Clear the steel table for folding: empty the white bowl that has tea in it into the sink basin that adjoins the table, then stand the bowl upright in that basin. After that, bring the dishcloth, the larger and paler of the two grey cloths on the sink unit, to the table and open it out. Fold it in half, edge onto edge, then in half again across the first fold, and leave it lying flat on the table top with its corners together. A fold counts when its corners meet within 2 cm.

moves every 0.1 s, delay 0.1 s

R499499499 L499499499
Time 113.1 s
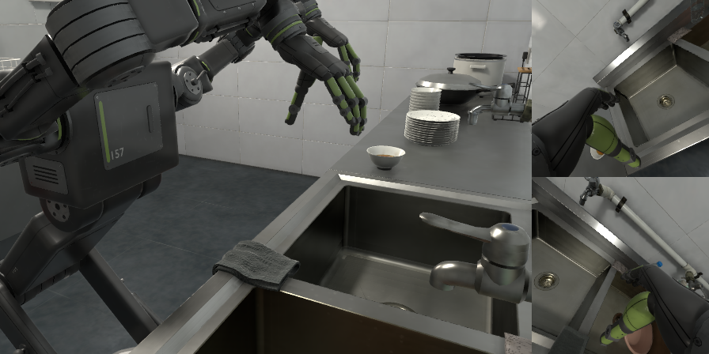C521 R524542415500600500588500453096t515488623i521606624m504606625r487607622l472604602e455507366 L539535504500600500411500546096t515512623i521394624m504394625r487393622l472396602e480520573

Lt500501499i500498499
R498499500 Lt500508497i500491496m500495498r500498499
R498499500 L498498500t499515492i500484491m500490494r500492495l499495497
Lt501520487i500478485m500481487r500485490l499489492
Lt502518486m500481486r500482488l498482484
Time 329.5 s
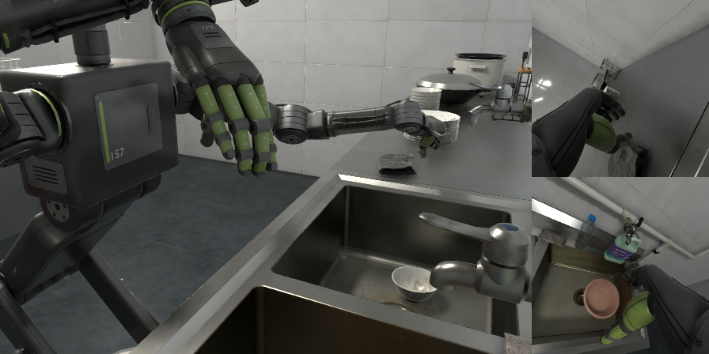C521 R490536360500600500560500420096t515488623i521606624m504606625r487607622l472604602e415509337 L619592538515585550423542452032t515477625i521430626m504430625r488429621l472427609e519570525

L484512517496499499500
L483512518495499499500
L487511513497500499500
L492509506498500499500
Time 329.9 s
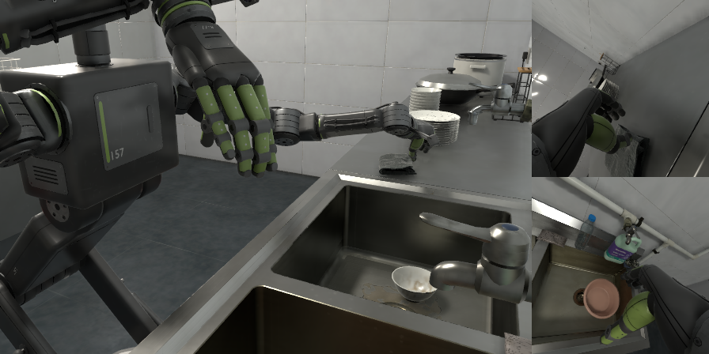C521 R490536360500600500560500420096t515488623i521606624m504606625r487607622l472604602e415509337 L613597544516588545424540449032t515477625i521430626m504430625r488429621l472427609e514574534

L496509502
L498509501
L499510500
L499510500
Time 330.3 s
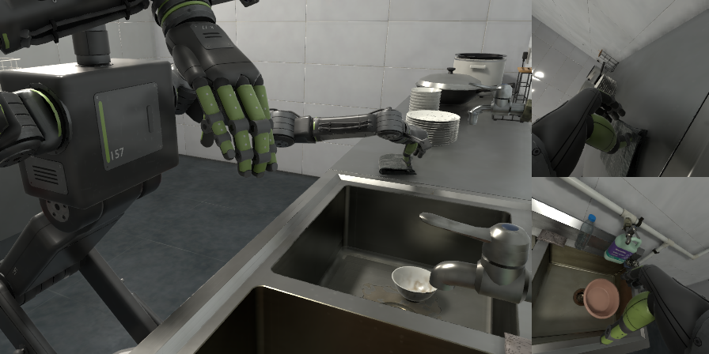C521 R490537360500600501560500420096t515488623i521606624m504606625r487607622l472604602e415509337 L611601546517588543424540448032t515477625i521430626m504430625r488429621l472427609e511576536

L499509499
L498508499
hold
L499502500t501502500
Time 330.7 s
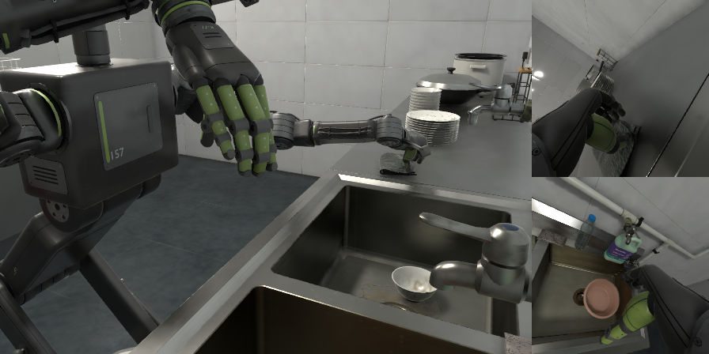C521 R490537360500600500560500420096t515488623i521606624m504606625r487607622l472604602e415509337 L611606546517588544424540448031t514475624i521430626m504430625r488429621l472427609e511577536

hold
hold
L499495500t501504500
L499489500t502504500
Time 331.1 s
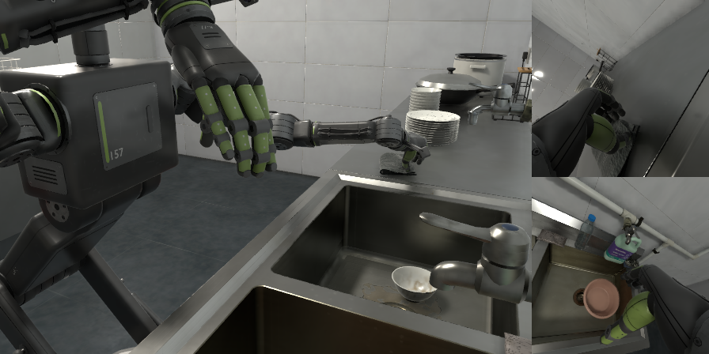C521 R490537360500600501560500420096t515488623i521606624m504606625r487607622l472604602e415509337 L611606546517588544424540448030t514475624i521430626m504430625r488429621l472427609e511577535

L499485501t502504501
L500483501t501503501
L503482499t500500501
L507482498t499498500
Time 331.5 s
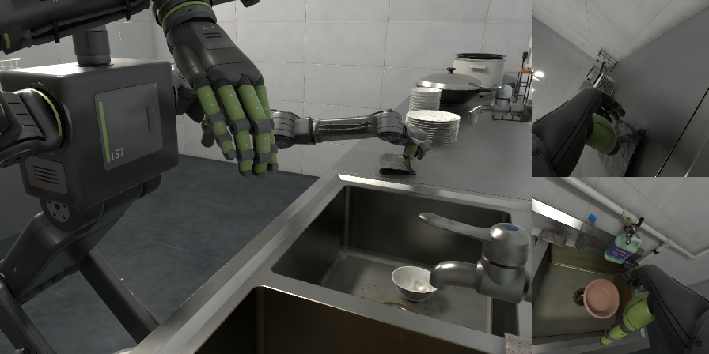C521 R490537360500600500560500420096t515488623i521606624m504606625r487607622l472604602e415509337 L612601546517589543424540448034t516479625i521430626m504430625r488429621l472427609e511576536

L512484497
L515485497
L515487498
L511490498
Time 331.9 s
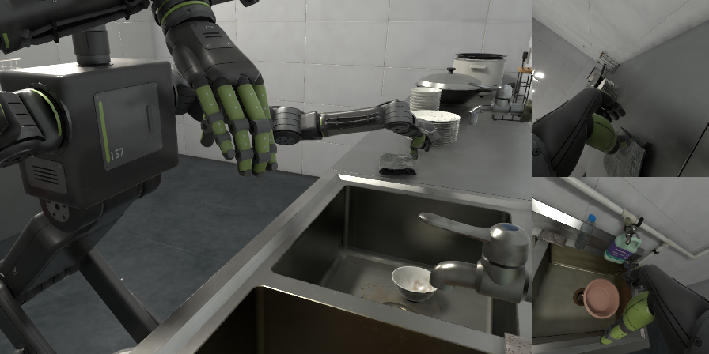C521 R490537360500600500560500420096t515488623i521606624m504606625r487607622l472604602e415509337 L617595545516589543424540448033t515477625i521430626m504430625r488429621l472427609e516572531

L505493499
hold
L499498500
hold
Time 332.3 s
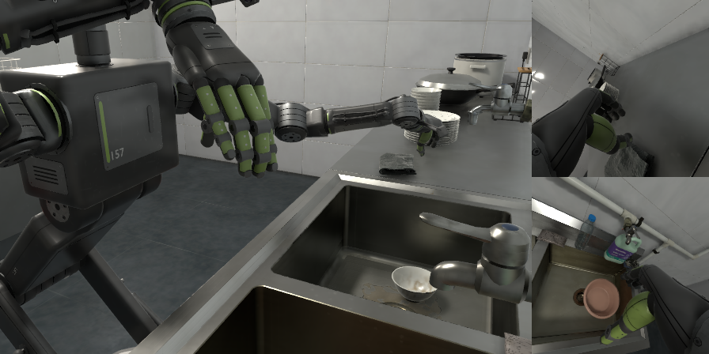C521 R490537360500600500560500420096t515488623i521606624m504606625r487607622l472604602e415509337 L620593545516589543424539448033t515477625i521430626m504430625r488429621l472427609e518569527

L499499500
L501502500504503501500
L503506500508506502500
L503509500510507503500
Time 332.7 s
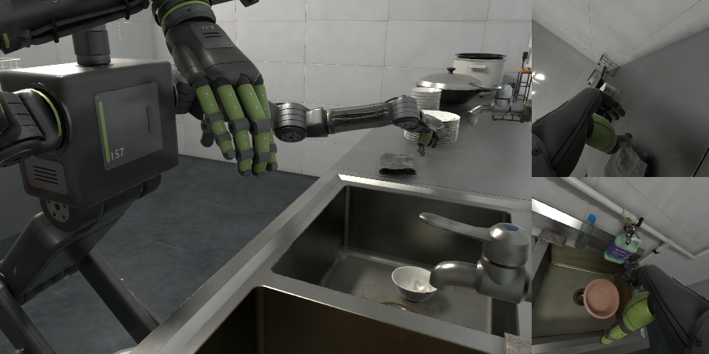C521 R490536360500600500560500420096t515488623i521606624m504606625r487607622l472604602e415509337 L620593545517588545423540450033t515477625i521430626m504430625r488429621l472427609e518569527

L504510500511508504500
L504509500512509504500
L504509500512509504500
L504508500511508503500
